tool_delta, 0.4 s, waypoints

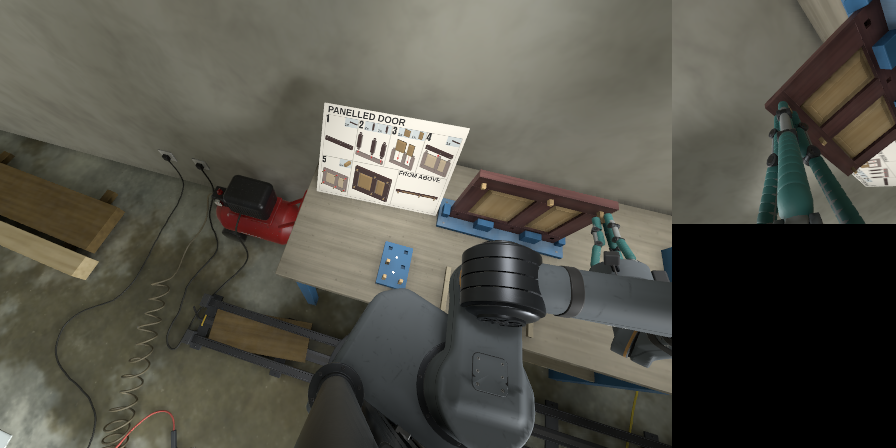R 671 663 300, 28 17 94, -6 98 -16, 12. Base. Camera 1719, 0 91 41, 100 0 0

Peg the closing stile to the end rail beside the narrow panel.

R500498510500500500488 B500500500
